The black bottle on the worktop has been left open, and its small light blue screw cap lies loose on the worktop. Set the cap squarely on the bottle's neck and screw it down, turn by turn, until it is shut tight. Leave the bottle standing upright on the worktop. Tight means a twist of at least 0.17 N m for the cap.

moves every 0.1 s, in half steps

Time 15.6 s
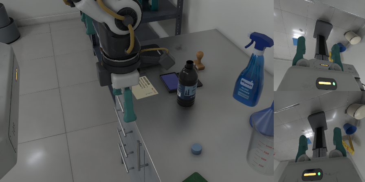C538 R490597357500600500530499404072e433498332 L464588431500600499529499404072e398496411

R498498499 L498498499
R498504499 L498504499
R498518499e500518500 L497518498e500518500
R496534499e498536499 L496534499e498536499
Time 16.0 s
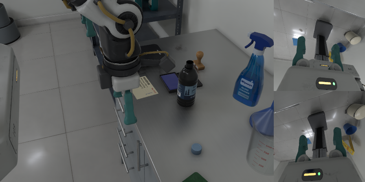C538 R490600357500600500530499404072e434499332 L464591430500600499529499404072e399497411

R496548499e500548500 L497548501e500548500
R498552499e503548502 L498552499e503546502
R498548499e503546502 L498548499e502544501
R498536499e497542498 L498536499e497542498
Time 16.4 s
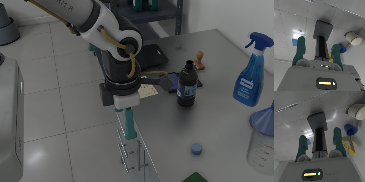C538 R490610357500600499530499404072e434509332 L464601431500600499529499404072e399507411

R497520498e492532495 L497520498e492534497
hold
hold
hold
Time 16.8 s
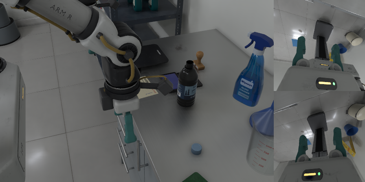C538 R490612357500600500530499404072e433513331 L464603430500600499529499404072e398511411

hold
hold
R501500503501500498500
R508502513505498496500
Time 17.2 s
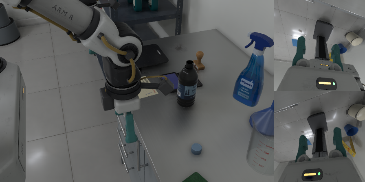C538 R491612358501600500530500405072e433513332 L464603430500600499529499404072e398511411

R522506531512494493500
R540512552519492486500
R559516574526490479500
R577518591532490473500
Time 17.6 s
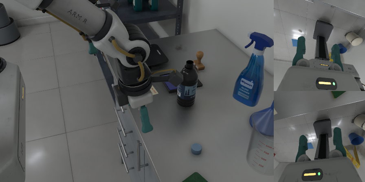C538 R501615370511598514536510407072e438515335 L464603430500600499529499404072e398511411

R595518600536490466500
R610516605538494456500
R626516599536502449500e573546524
R637516582532514444500
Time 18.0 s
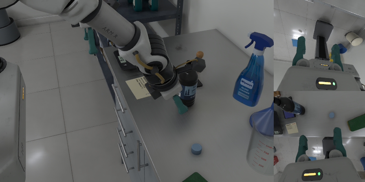C538 R525620391538585537542519412072e452523340 L464603430500600499529499404072e398511411

R641522554523526443500
R639532514511540447500e585580505
R625552469495556456500e584592495
R599580414477570473500e584604485
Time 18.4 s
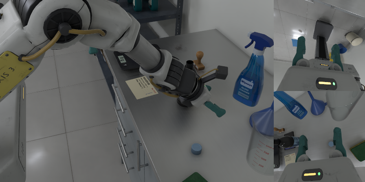C538 R552629392572566521519511402072e469539343 L464603431500600499529499404072e398511411

R559596391463570495500e572608485
R521586416457550518500e550596492
R494564462462522533500
R481544500470502542500
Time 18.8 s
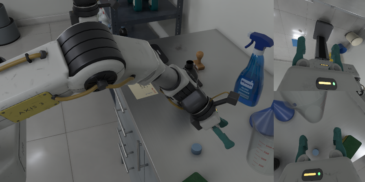C538 R557645379564575483492484402072e479557342 L464603430500600499529499404072e398511411

R472540513478490548500
R466540516488484552500
R462538518495480552500
R459534519500478550500
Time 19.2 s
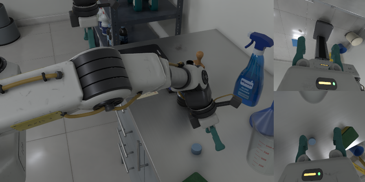C538 R550653383535592481511476404072e482568342 L464603431500600499529499404072e398511411

R460528521507478548500e503544507
R461520523513478542500
R466514523516478534500
R472512517515480529500e499530502
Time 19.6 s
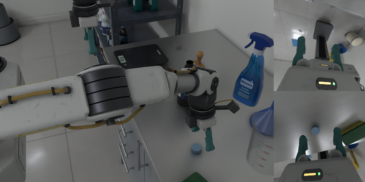C538 R543657387510599493531490405072e483576342 L464603431500600499529499404072e398511411

R477508514512484522500
R483504511510490514500
R490500505507494507500
hold
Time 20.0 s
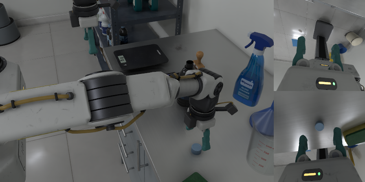C538 R540658389501600500538499408072e483579343 L464603431500600499529499404072e398511411

hold
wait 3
R497496498
hold
hold
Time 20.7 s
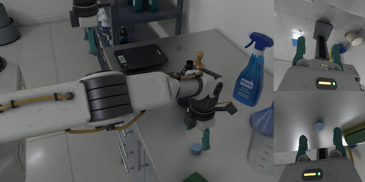C538 R540658389501600500538499408072e483579342 L464603431500600499529499404072e398511411

R497500498500500500481 L500502500501500498500
R498514496 L517516504503502485500
R498530496501500498500 L535534509507502471500
R499538497501500496500 L548544510510502463500
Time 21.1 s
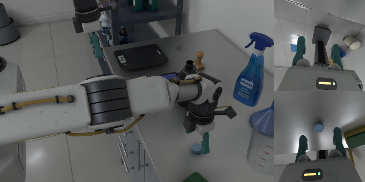C538 R540662389501600500538500408072e483581342 L469608432513599502528499404072e399511411

R499538497501500496500 L554550512511504462500
R499534497502500497500 L559558512509504461500
R500526500502500497500 L559564512509504461500
R500518500502500494500 L561566513509502461500
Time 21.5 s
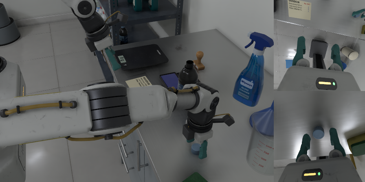C538 R540669389504600501538499408053e482585343 L482620435538592507525498403072e409513414

R499510502501500496460 L561564513509502461500
R497504501501500498460 L562562514510504459500
R496500499501500498461 L563562513510504459500
L567562510509504461500
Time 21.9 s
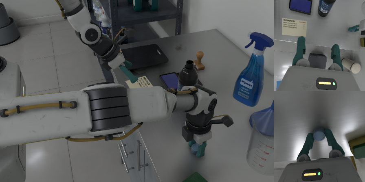C538 R540670389506600501538499408029e482585343 L496634438561578512522498402072e425522426

R498500499500500500500 L570558510509502461500
R498500499 L572554511509502461500
L571550513509504461500
L563540513509504461500e547594545
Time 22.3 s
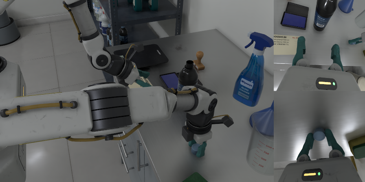C538 R541670389505600501538499408029e482585343 L511645440580559515519499402072e439539436

L556528513509504461500
L544516512509504461500
L536508507508504462500
L525504502507502471500
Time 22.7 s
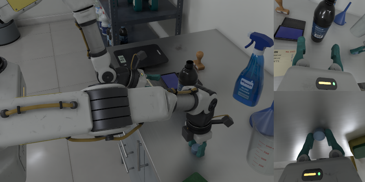C538 R541670389505600501538499408029e483585343 L520649443592536515517500401072e445555442

L517502499504500483500
L508500498
hold
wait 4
L498496499
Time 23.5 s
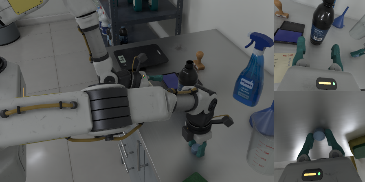C538 R541670389505600501538499408029e483586343 L522649443594531516517500401072e447559443

hold
hold
hold
R496484499500498500500 L522500500
R496470499500494500500e503476499 L544502502
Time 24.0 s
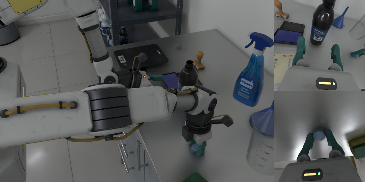C538 R540670389505600501538499408029e483585342 L523649443594531516517500401072e447559442

R500454500500494500500 L556502506
R500446500500494500500 L558496509
R498436499500494500500 L554494509
R497430498500492500500 L549494508
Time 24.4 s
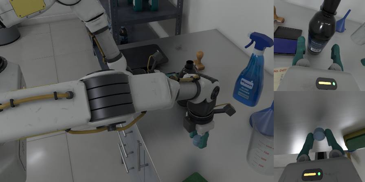C538 R541659389506600502543499410029e484576340 L536649445594531516517500401072e450563440

R492426502501492503500 L539496506500500500500
R490424508501494503500 L530498505500500500460
R490422512499494502500 L521498504500500500460
R490424515500494500500 L514496504500500500460
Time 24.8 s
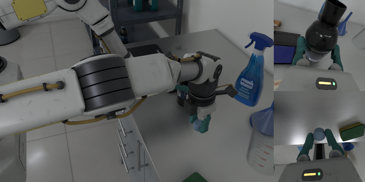C538 R540644391505600502547499412029e483567338 L543649446594531516517500401069e451567439

R485428519500494500500 L506498502500500500460
R483430522500492500500 L502498501500500500490
R479434525499492502500 L498498499500500500490
R478436531499494502500e485474523 L498498499500500500490
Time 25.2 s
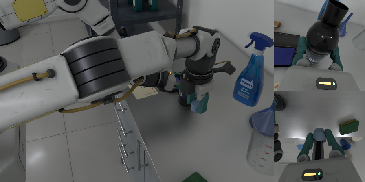C538 R537630395505600502552499414029e481560338 L544649447594531516516500401067e451567439

R473440537500494500500
R469444544500494500500
R466452549500494500500
R466464552500494500500 L497496498
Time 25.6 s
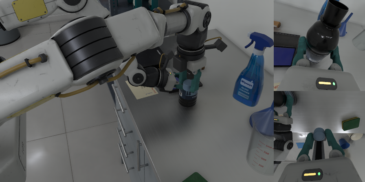C538 R531619404505600502555499417029e478555344 L544649447594531516516500401067e451567439

R461472556500492500500 L493484493500502500500
R456478557500492500500 L485474486500504500500
R459484552500494500500 L468472472501506498500
R466490545500494500500 L451480458501506498500
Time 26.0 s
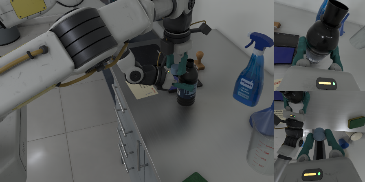C538 R524614416505600502559499420029e475555351 L541646444594531513514500401067e450562439

R474496536503494499500 L437490442501506498500
R480500527501494498500 L433498435
R484500521501494498500 L437502440500504500500
R487500516500496500500 L445504449500506500500
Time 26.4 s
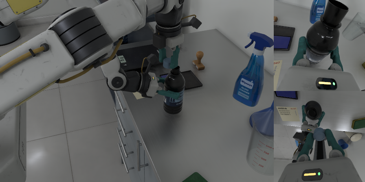C538 R520614423505600502563499422029e473557356 L528645432594531511511500401067e449557437

R488500511 L459510461500506500500
R490500508500498500500 L474516471501506498500
L488518482501506498500
L494514491500506500500
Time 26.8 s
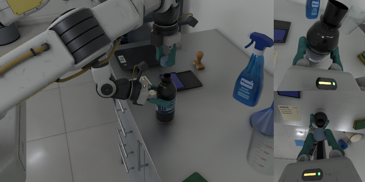C538 R518614426505600502564499423029e472558358 L522648426595531507507500400066e450558437

hold
R497498498 L495502497
L497502498500500500500
hold
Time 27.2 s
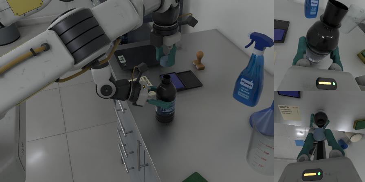C538 R518614426505600503564499423029e472558358 L522649426595531505505500400066e450559437

hold
hold
hold
R501498496
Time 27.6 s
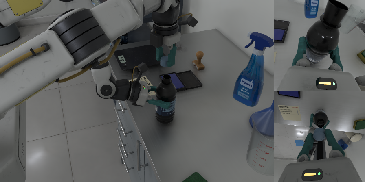C538 R518614426505600503564499423029e472559359 L522649426595531505505500400066e450559437

hold
R498498496
hold
hold
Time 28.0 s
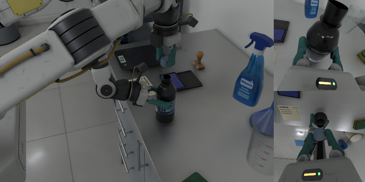C538 R518614425505600503564499423029e472558358 L522649426595531505505500400066e450559437

R502516497
R508534495
R505540496
R501536496
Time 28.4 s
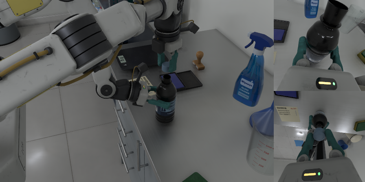C538 R519620425504600502564499423029e473561359 L522649426595531505505500400066e450559437

R498528496
R499520497
R497510498
R497502498
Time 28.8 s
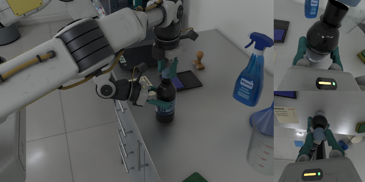C538 R519625425505600502564499423029e474563358 L522649426595531505505500400066e450559437

hold
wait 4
R498500499
R498504499
R497510498
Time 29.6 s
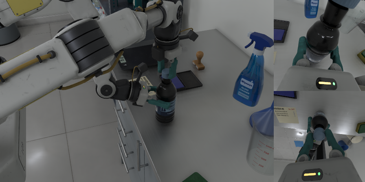C538 R519625425505600503564499423029e474563359 L522649426595531505505500400066e450559437

R497514498
R498516496
R499516497
R499510497
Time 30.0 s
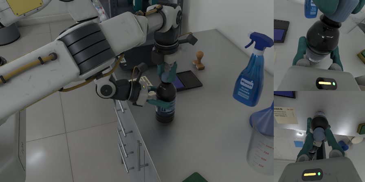C538 R519629425505600503564499423029e474565358 L522649426595531505505500400067e450559437

hold
hold
R499502497500500500523
hold
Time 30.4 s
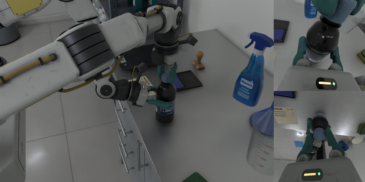C538 R519629425504600503564499423029e474565359 L522649426595530505505500400066e450559437

hold
hold
hold
hold
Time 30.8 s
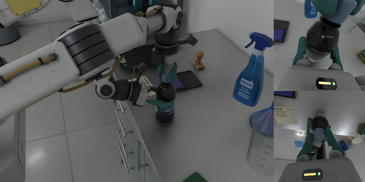C538 R519629425504600503564499423029e474565359 L522649426595530505505500400066e450559437

hold
hold
hold
hold
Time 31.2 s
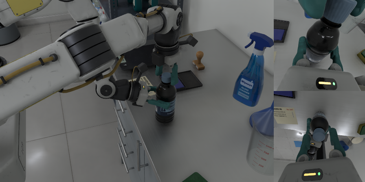C538 R519629425504600503564499423052e474565359 L522649426595530505505500400066e450559437

R498498499499500502500
R500500500494500506500
R498500499493500507460
R497500498497500505460
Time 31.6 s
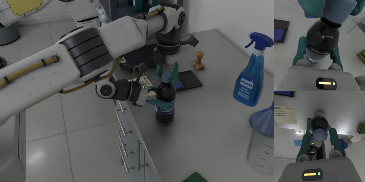C538 R520629425501600500564499423052e472569362 L522649426595531505505500400066e450559437

R497500498500500500460
hold
R499498497500500500460
hold
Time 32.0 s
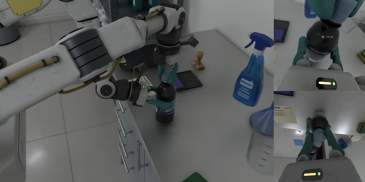C538 R520630425501600499564499423029e472569363 L522649426595531505505500400066e450559437

R497498498
R497502498
R497504498500526500500
R497504498500570500500
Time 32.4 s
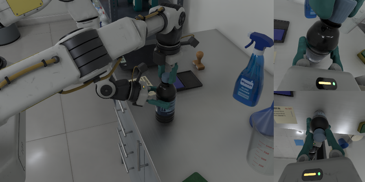C538 R519630425501600499559499419029e472570363 L522649426595530505505500400066e450559437

R497504498500602500500
R497504498500616500500
R495504497500618500500
R495504497500618500500
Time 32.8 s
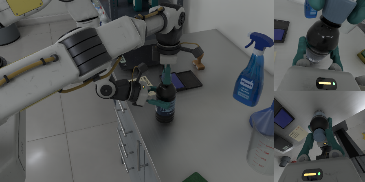C538 R519630426500600499486499401029e472569363 L522649426595530505505500400066e450559437

R498504496500618500500e494496506
R498502496500620500500
R498502496500616500500
R498502496500618500500
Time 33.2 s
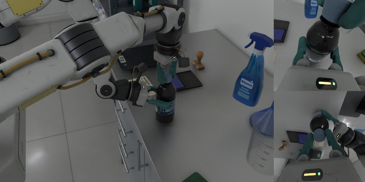C538 R519630426500600500417500444029e471568364 L522649426595530505505500400066e450559437

R498502496500618500500
R498500496500618500500
R497500498500618500500
R497500498500618500500
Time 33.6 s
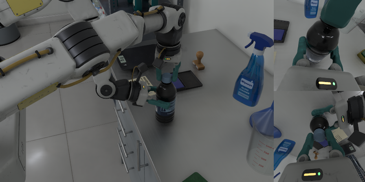C538 R520630426499600500403499524029e471567364 L522649426595531505505500400066e450559437

R497500498500618500500
R497500498500618500500
R497500498500616500500
R498500496500616500500
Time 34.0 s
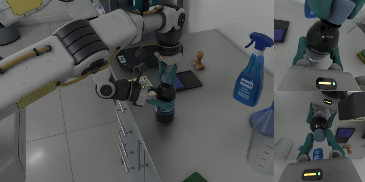C538 R520630426500600501453499588029e470567365 L522649426595530505505500400066e450559437

R498500496500616500500e504510498
R497500498500618500500
R497500498500618500500
R497500498500616500500
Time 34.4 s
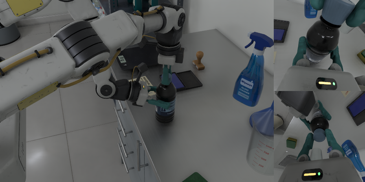C538 R520630426500600501534499594029e471567364 L522649426595530505505500400066e450559437

R497500498500616500500
R497500498500616500500
R497500498500618500500e502510501
R497500498500618500500
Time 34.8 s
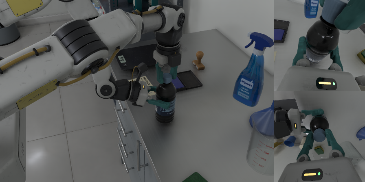C538 R520630425501600500593499538029e470567365 L522649426595530505505500400066e450559437

R498500496502592501500
R497500498502548501500
R497500498500514500500
hold
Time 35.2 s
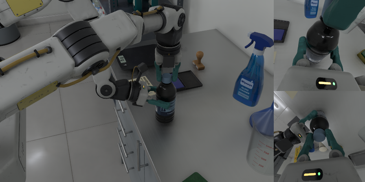C538 R520630425501600500600499496029e470567365 L522649426595530505505500400066e450559437

hold
R497500498500500500515
hold
hold
